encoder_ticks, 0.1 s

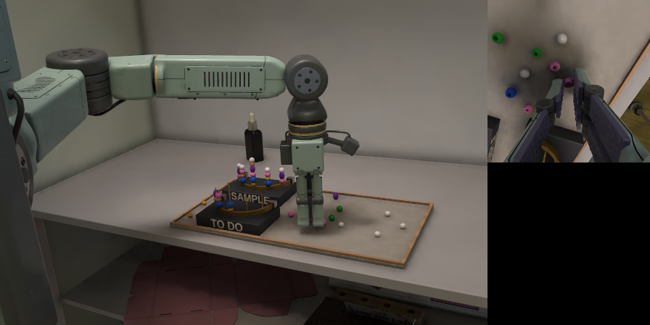R joints -19 96 94 94 85 85 6, 705 -251 37, 0 0 -100, -99 -16 0, 11. Torso joints 488. Base. Camera -147 -409 431, 90 29 -32, 28 -96 -8
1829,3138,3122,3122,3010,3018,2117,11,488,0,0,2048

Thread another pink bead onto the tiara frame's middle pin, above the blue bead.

1786,3161,3081,3146,2985,3055,2167,9,486,0,0,2048
